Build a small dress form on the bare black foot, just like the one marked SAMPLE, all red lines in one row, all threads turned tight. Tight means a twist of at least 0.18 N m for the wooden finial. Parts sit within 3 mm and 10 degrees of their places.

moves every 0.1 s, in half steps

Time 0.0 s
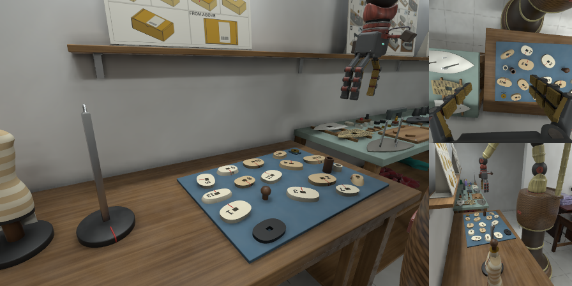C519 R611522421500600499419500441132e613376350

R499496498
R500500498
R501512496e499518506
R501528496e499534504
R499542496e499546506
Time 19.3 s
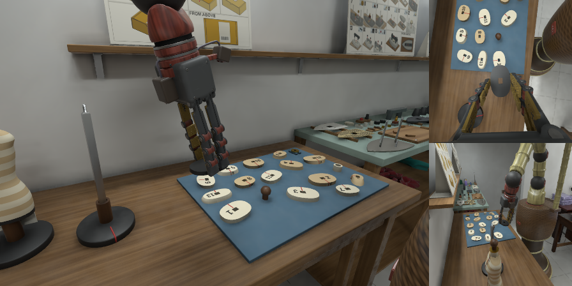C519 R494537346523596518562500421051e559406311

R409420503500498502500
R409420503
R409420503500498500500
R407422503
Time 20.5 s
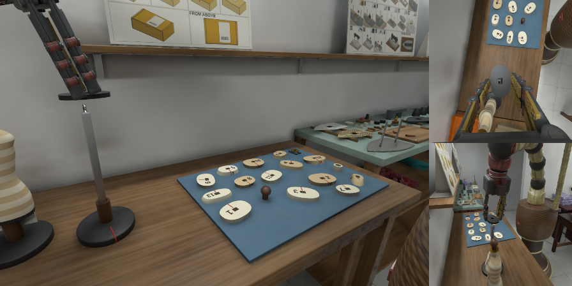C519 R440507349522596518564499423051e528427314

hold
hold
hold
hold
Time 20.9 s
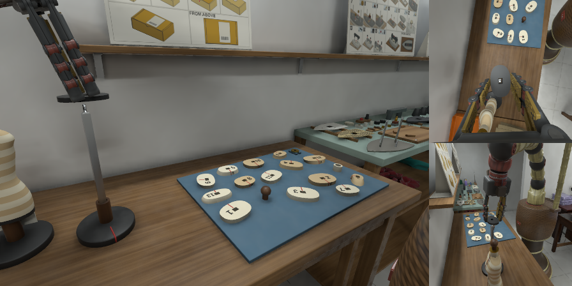C519 R439508349522596518564500423051e527427314

hold
hold
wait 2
R500504498
R497512497500498500500
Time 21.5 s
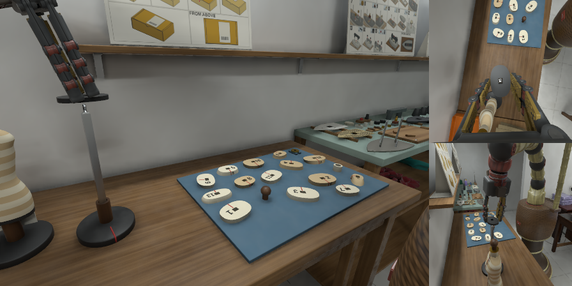C519 R439508349522596518564500423051e527428314

R499518498
R502518500
R504518501
R504518499
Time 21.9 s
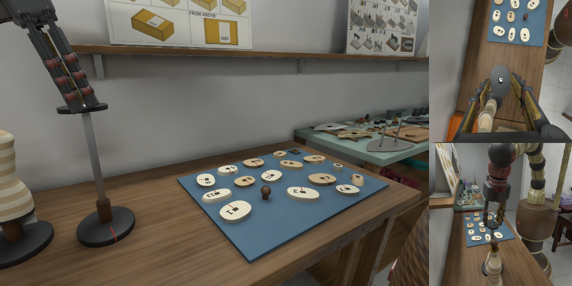C519 R438513349522596518565500424051e526430314

R504526499
R504538499
R502558499
R502574499
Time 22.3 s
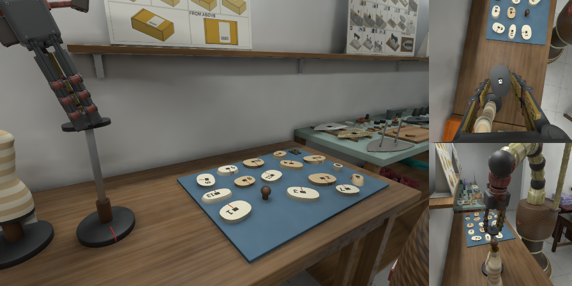C519 R439523349522596518565500424051e525432314

R502582499
R502584499501500502500
R502584499503500503500
R502584499505500505500
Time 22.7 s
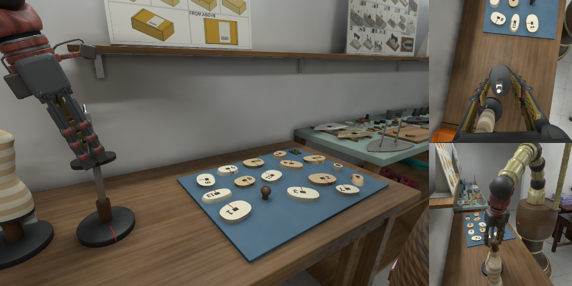C519 R439539349522596519565500424051e521439315

R502580499504500507500
R502574499
R500560500501500502500
R500544500501500502512
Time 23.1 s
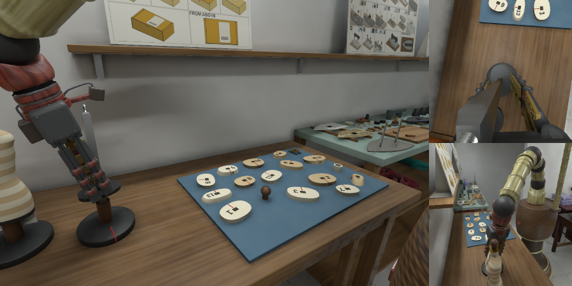C519 R439558349520596522565504424051e519445315

R500526500
R500514500
hold
hold
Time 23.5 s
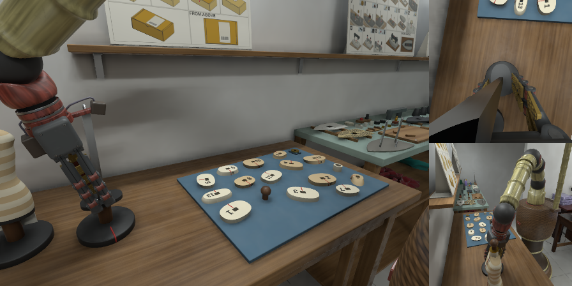C519 R438563349519596522565505424061e518447315

hold
hold
R504496499
hold
hold
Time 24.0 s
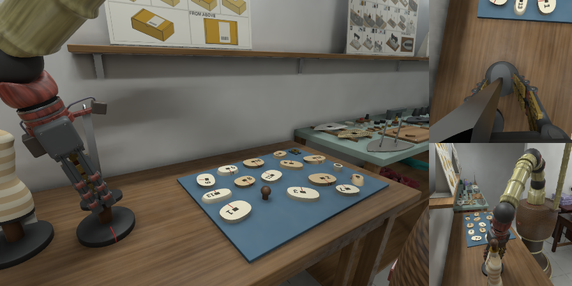C519 R439563349518596522565505424063e518447315

hold
hold
hold
R504494501
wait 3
R502472499
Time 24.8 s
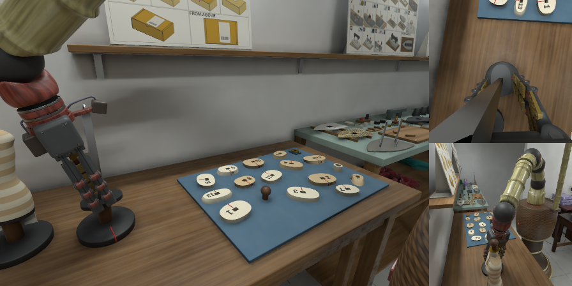C519 R439563349518596522565505424063e518447315

R502444499
R502406499
R506380499
R504364499
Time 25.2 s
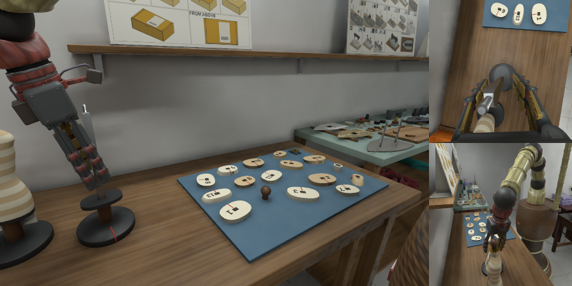C519 R439545349518596522565506424063e523437314

R504364501
R504368501
R504376501
R508398500
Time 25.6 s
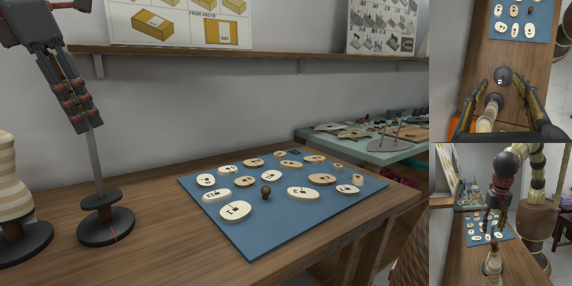C519 R439518349518596522565506424063e528427313

R516424504500500498507
R539470509
R564512515499502498500
R588546518
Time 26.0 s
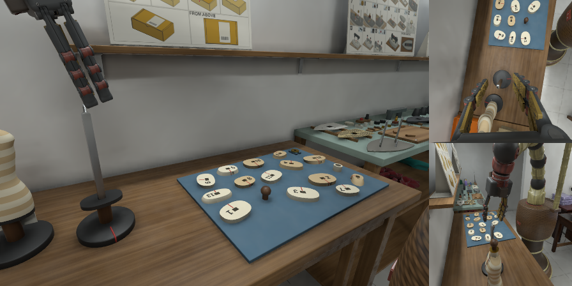C519 R446511351519596522564505424063e534420313

R601564517
R607576515499500498500
R606580514
R604582514
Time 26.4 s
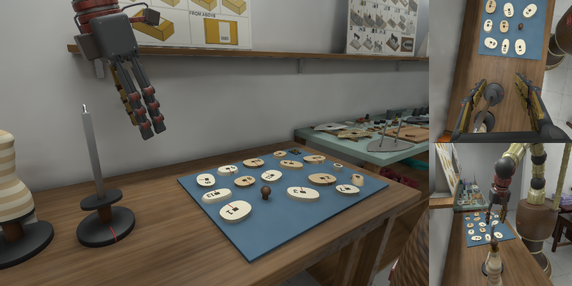C519 R468527354520596521564504424070e546413314

R604584512499498498500
R602582511
R602582513
R602584511498500500500
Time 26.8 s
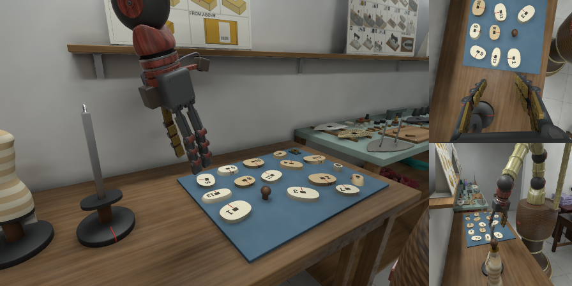C519 R490546357520596520565502424070e553412316

R600584511499498498500
R588574510499498498500
R574564509
R552548506
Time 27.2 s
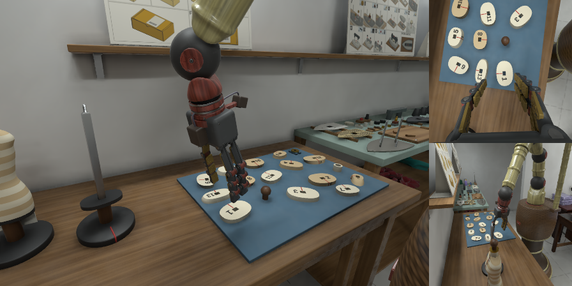C519 R507561359521596519566501425070e555414320

R530534503
R512514501
R506502499
hold
